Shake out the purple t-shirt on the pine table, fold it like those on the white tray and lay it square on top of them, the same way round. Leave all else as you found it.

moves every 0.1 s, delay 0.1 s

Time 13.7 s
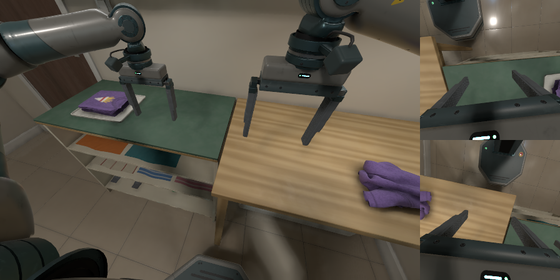C544 R538565321500600500402500522128e622521306 L451583366500600500402500521128e379526329 E512545

B500426500
B500427500
B500429500
B500432499
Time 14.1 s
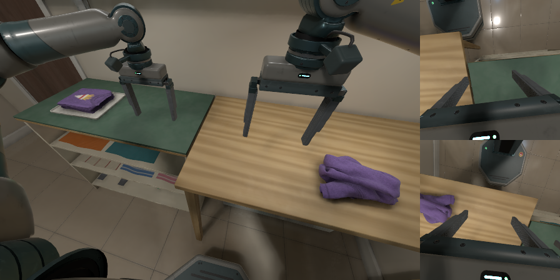C544 R538565321500600500402500521128e621521306 L451583366500600500402500521128e378526329 E512545

B500435500
B500437500
B500440500
B500444499
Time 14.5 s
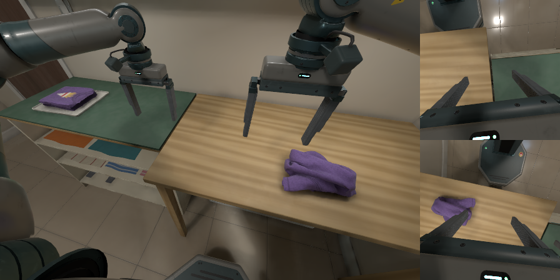C544 R538565321500600500402500522128e621521306 L451583366500600500402500521128e378526329 E512545

B500448500
B500452500
B500456500
B500461500
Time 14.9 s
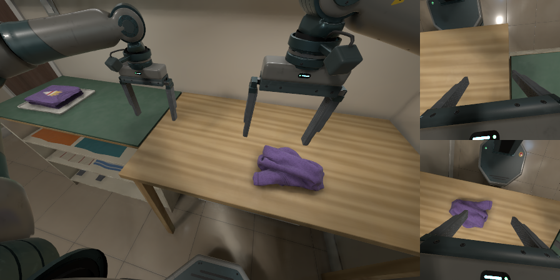C544 R538565321500600500402500521128e620521306 L451582366500600500402500521128e377526330 E512545

B500466500
B500472500
B500477500
B500482500
